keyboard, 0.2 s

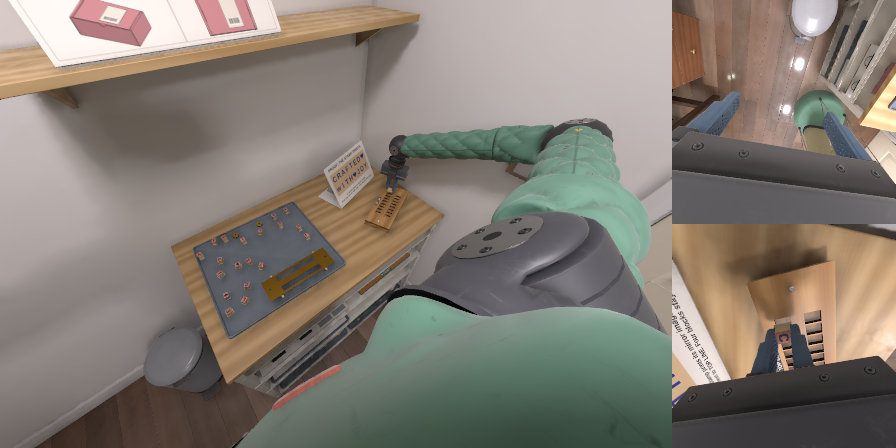R 256 710 828, 0 100 0, 88 0 -48, 18. L -685 498 -30, 0 100 0, 78 0 62, 110. Base. Head -38 49. Camera 782, 0 76 65, 100 0 0

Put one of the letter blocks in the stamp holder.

R> a1 s1 x9
